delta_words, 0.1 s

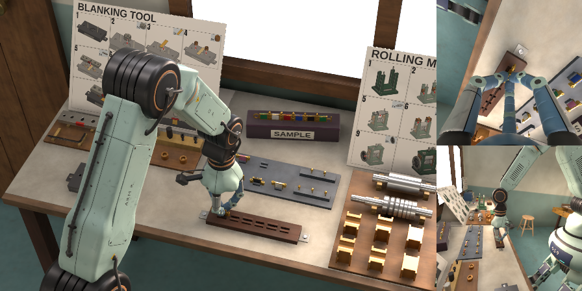R -56 1328 1054, -3 100 -5, 30 6 95, 0, tips 0 -10 146, 6 4 145, -6 4 145. Camera 2171, -4 73 69, 100 5 0

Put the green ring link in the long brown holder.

R down 4 tipaway 0 open 3t500518490i489487491m511486490
